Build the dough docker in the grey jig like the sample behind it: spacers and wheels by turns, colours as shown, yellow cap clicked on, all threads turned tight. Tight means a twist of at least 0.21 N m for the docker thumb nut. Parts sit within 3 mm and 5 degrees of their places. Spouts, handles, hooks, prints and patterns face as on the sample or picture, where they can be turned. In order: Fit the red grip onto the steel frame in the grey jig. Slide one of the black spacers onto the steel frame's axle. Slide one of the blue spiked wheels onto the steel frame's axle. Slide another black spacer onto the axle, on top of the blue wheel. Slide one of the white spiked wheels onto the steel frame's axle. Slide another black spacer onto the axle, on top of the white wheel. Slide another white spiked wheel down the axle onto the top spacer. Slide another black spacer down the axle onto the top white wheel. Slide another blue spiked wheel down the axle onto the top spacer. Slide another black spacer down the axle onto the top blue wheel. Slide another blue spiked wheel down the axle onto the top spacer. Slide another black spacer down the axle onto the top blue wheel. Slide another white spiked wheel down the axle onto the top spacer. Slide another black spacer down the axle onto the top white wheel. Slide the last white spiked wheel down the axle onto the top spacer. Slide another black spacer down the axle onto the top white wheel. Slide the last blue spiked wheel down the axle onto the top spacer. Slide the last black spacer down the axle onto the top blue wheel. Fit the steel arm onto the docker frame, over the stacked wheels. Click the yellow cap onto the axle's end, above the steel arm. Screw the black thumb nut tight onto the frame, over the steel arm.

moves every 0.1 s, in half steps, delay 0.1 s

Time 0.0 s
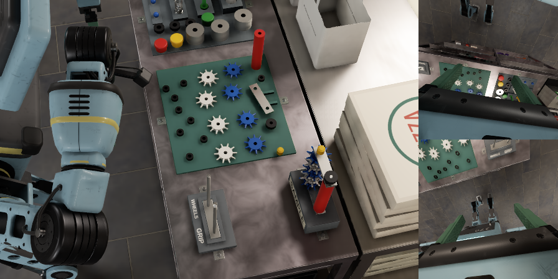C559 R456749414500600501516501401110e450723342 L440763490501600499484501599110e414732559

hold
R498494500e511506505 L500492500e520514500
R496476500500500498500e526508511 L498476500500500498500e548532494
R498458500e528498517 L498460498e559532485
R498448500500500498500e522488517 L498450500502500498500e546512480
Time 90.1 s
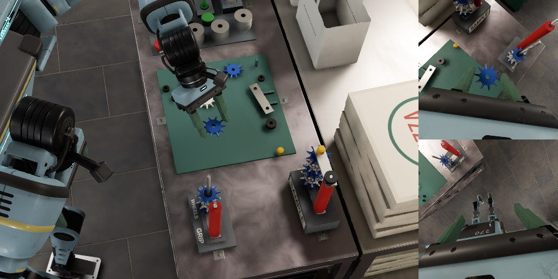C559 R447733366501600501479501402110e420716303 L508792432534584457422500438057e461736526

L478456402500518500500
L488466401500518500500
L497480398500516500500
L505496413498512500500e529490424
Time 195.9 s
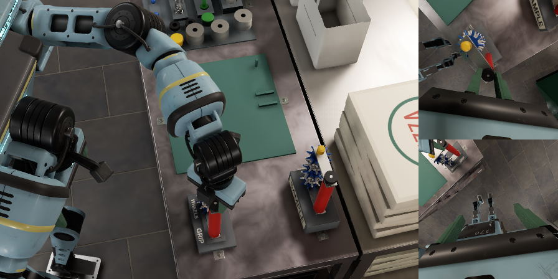C559 R447733366501600501479501402110e420716303 L509790386500600500566500425028e470729452

L500500500500608502500e502508504
L498500500500610502500
L498500500500610502500
L500500500500608502500
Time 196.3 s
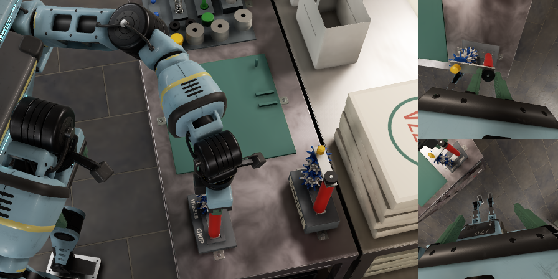C559 R447733366501600501479501402110e420716303 L509790386500600500491500400028e471731453

L500500502500608502500
L500500502500610502500
L500500500500610500500
L500500500500608502500
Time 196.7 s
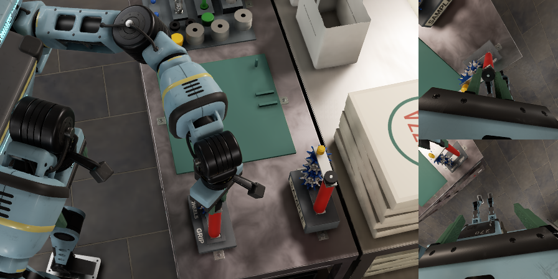C559 R447733365501600501479501402110e420716303 L509790386500600500422500437028e472734454

L500500500500608502500
L500500500500610502500e500506502
L498500500500610500500
L498500500500610500500
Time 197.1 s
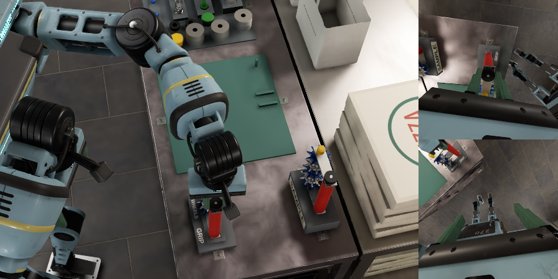C559 R447733366501600501479501402110e420716303 L509790386500600500401500512028e473736455

L500500500500610502500
L500500500500608502500
L500500500500608502500
L498500500500610502500
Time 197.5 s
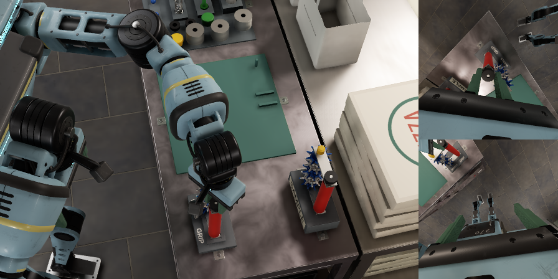C559 R447733366501600501479501402110e420716303 L509790386501600499440501580028e474738455

L498500502500610502500
L498500502502610502500e500502496
L500500500502608502500
L500500500502608502500
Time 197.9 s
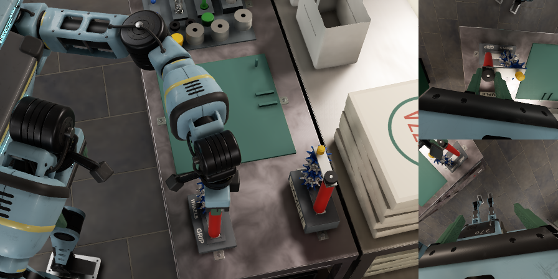C559 R447733366501600501479501402110e420716303 L509790386500600499517501599028e474739455

L500500500502610502500
L500500502502586500500
L500500502500542500500
hold
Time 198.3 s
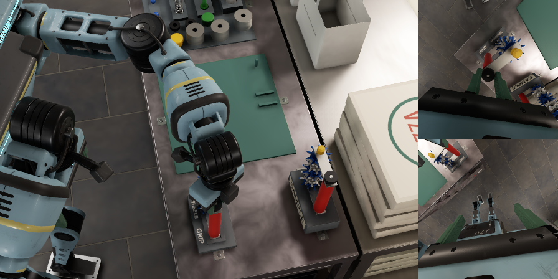C559 R447733366501600501479501402110e420716303 L509790386500600500575500567028e474741455

hold
L500500500
L500500500502500500510
L500500500502500500508
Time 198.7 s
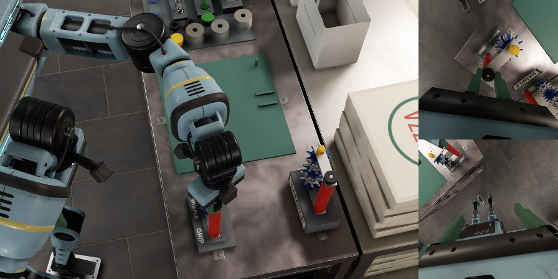C559 R447733366501600501479501402110e420716303 L509790386500600499575501566028e474741455

hold
hold
L500500500500476500500
L500500500500434498500
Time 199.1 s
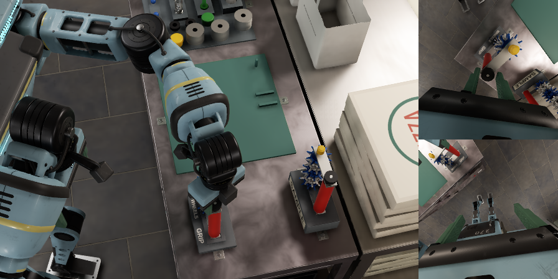C559 R447733366501600501479501402110e420716303 L509790386500600500571500570035e474741455

L500500500500402498500
L500500500500392500500
L500500500500392500500e498488496
L500500500502392500500
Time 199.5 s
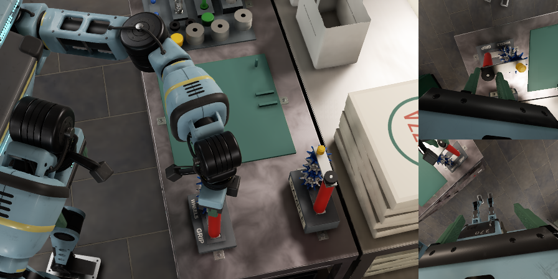C559 R447733366501600501479501402110e420716303 L509791386500600500504500600036e474739455

L500500500502390498500
L500500500500390498500
L500500500500392498500
L500500500500392500500
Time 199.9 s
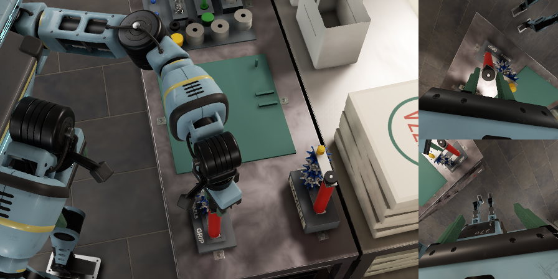C559 R447733366501600501479501402110e420716303 L509790386500600500431500572036e473738455

L500500500500390500500
L500500500500390498500e496484499
L500500500502392498500
L500498500500392500500
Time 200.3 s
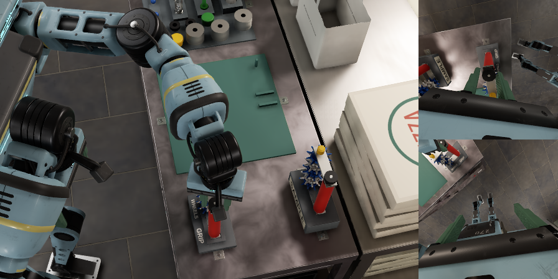C559 R447733366501600501479501402110e420716303 L509790386500600500400500500036e472735454

L500502500500390500500
L500500500500390498500
L500500500502392498500
L500500500502392500500
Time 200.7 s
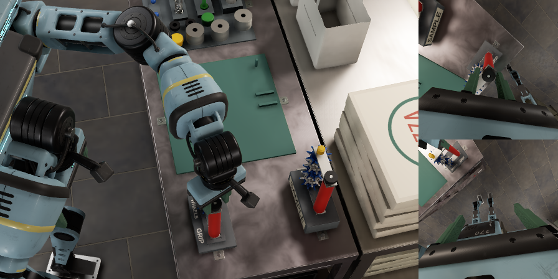C559 R447733366501600501479501402110e420716303 L509791386500600500431500428036e472733454

L500500500500390500500e494484497
L500500500500390498500
L500498500500392498500
L500498500500392500500
